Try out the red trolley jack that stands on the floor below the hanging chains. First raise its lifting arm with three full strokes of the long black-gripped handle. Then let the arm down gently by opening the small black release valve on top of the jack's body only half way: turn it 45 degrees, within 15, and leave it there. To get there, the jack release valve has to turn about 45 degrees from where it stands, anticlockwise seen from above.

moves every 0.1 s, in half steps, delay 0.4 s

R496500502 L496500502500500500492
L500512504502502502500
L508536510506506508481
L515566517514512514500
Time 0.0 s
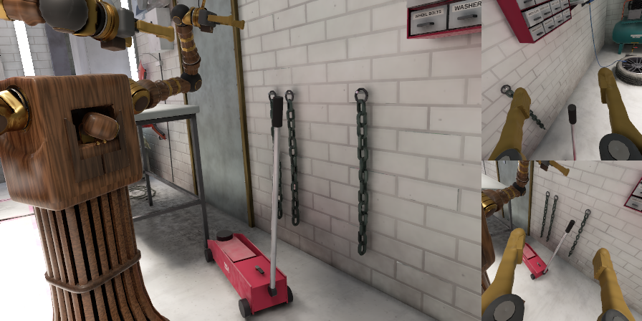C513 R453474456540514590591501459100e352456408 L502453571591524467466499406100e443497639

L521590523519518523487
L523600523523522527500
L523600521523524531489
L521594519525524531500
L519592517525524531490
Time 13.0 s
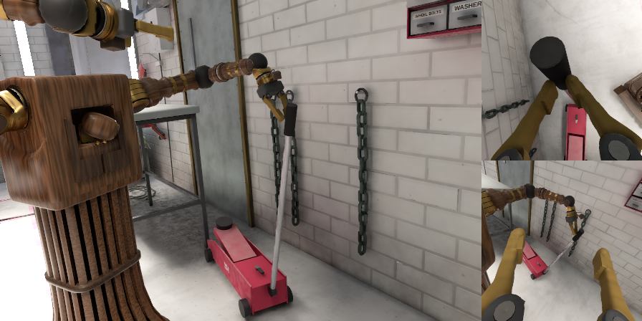C513 R452473456540514590591501459100e352456408 L536536547537585463420508440014e459494625

L547566370488508488500
L545572369488508488500
L542576371488508488500
L540580371488508488500
L538584373488510488500
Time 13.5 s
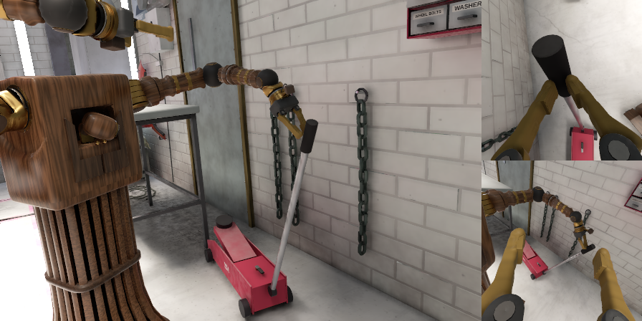C513 R452473456540514590591501459100e352456408 L547547521544578456420512442015e471492607

L536588375488510488500
L532588381490510488500
L523576401492508490500
L511560424
L500538452
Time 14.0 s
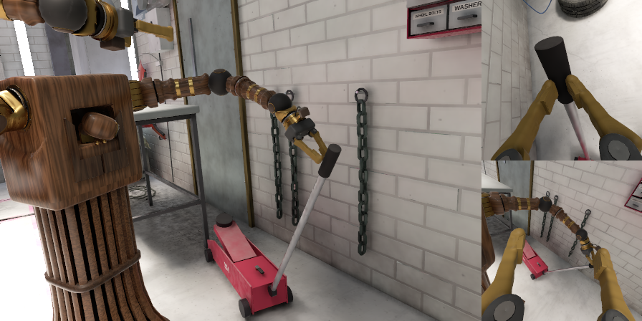C513 R452473456540514590591501459100e352456408 L556562497549570448419515444015e478500585

hold
hold
hold
hold
L478492503502502502500
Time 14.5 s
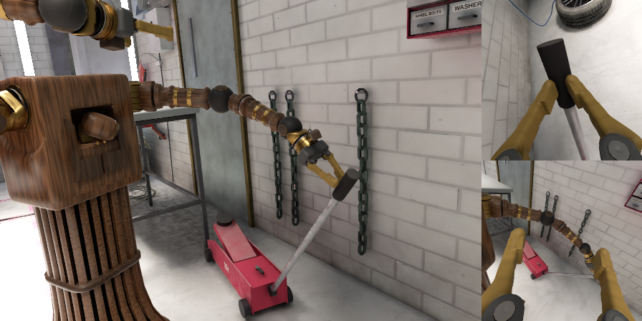C513 R452473456540514590591501459100e352456408 L562574483551564443418517446015e479514565

L469474525504500504500
L460450555508498508500
L453438572510496512500
L451434582512496514500
L451434588512498514500
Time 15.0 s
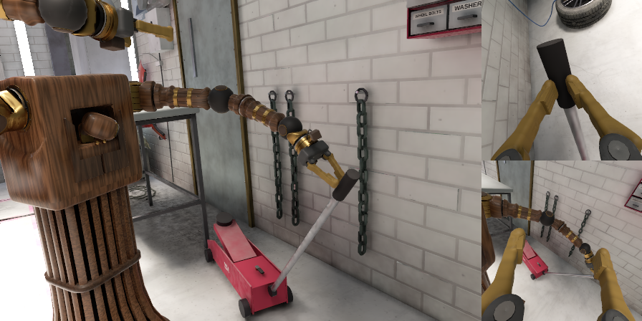C513 R452473456540514590591501459100e352456408 L562573484551564443418517446015e479514565

L453436592512498514500
L453436594512498514500
L453440596512498514500
L453442598512498514500
L452444602510498514500
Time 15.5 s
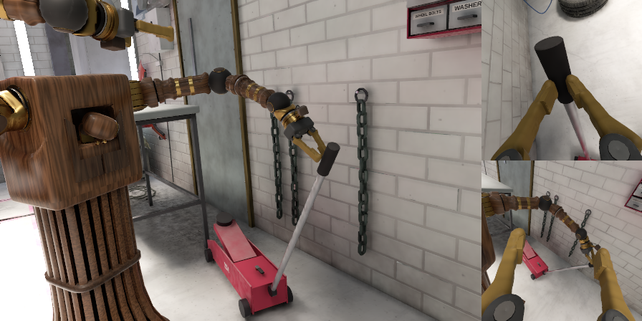C513 R452473456540514590591501459100e352456408 L554558503548571449419514443015e478498586

L452446604510498514500
L450450606510500512500
L450452608510500512500
L450456612510500512500
L448458614510498514500
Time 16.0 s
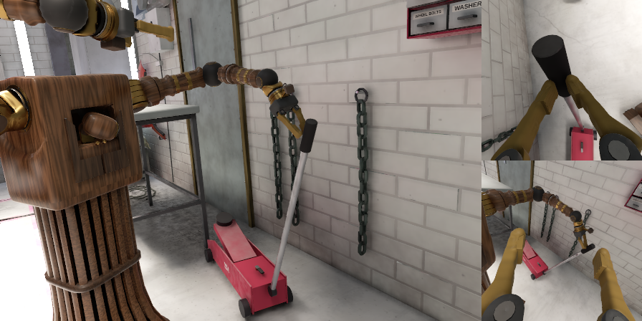C513 R453473456540514591591501459100e352456408 L544544527542580457420511441015e470492608

L448462614510500514500
L450468608510500514500
L459476591508500510500
L466482571506500508511
L472488557502500504500
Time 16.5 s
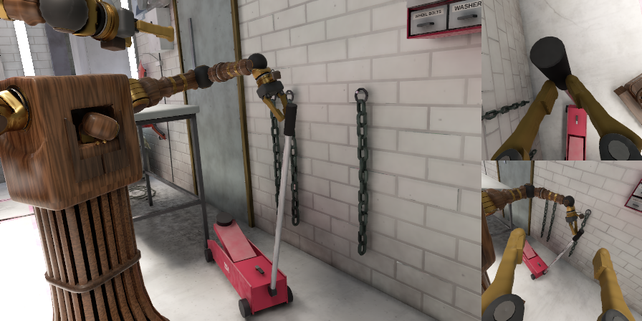C513 R453473456540514591591501459100e352456408 L534534553535586464420508441015e459494625

L474490555498502502500
L476500557
L474510569
L487532582
L507556592502500500500
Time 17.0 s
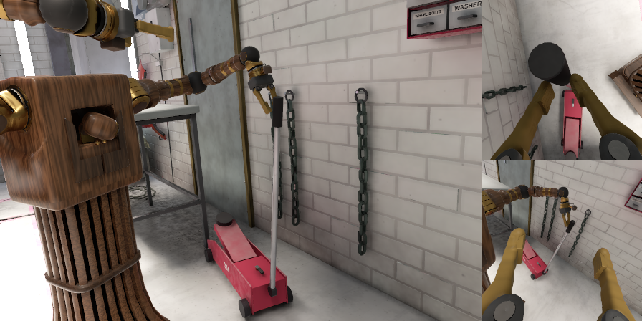C513 R453473456540514590591501459100e352456408 L526529571530590468420505440025e450499635

L529578595504502500500
L543590592506504498500
L547598582508506498500
L548602574510506496503
L544608568512506496500
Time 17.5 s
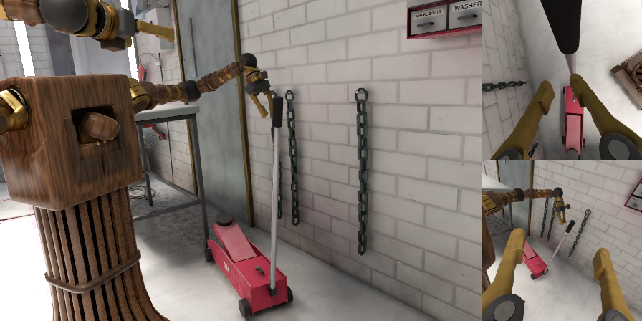C513 R453474456540514590591501459100e352456408 L525536587530589467420505441025e442508641

L540610563512508494504
L530614561512508494500
L520618559512508494503
L506622556512508494500
L494622552514508494500
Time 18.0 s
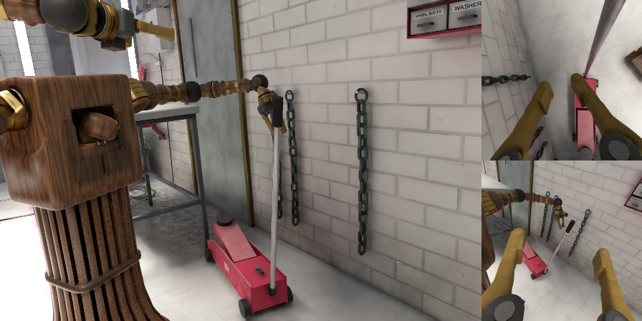C513 R453474456540514590591501459100e352456408 L536558603529591471417509445030e443509640

L478622545514508494500
L465622541514508494505
L451620536512508494500
L441616534512508494500
L431612528510508496500
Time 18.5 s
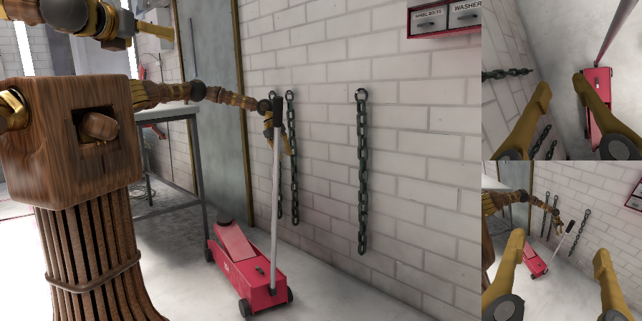C513 R453474456540514590591501459100e352456408 L540584615530592477414516452033e448507636

L425610523510508496500
L421608519510508496500
L419608517510506496503
L419608513508506498503
L424608509506504498500
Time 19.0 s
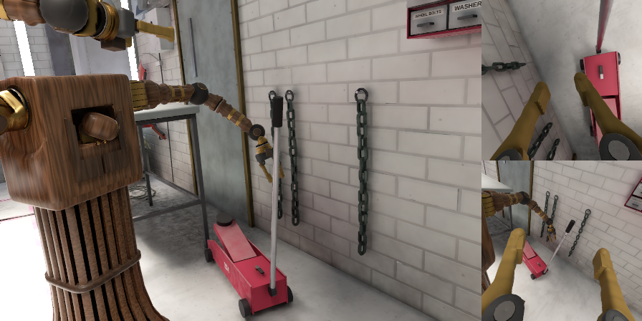C513 R453474456540514590591501459100e352456408 L529611622532593483412523459038e450511635

L432610508
L438610508
L450604510
L464590509
L478564507
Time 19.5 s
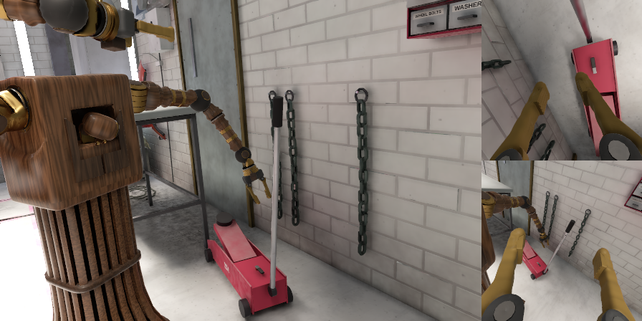C513 R453474456540514590591501459100e352456408 L514634625534593487411528465041e452517633

L486536506
hold
hold
hold
hold
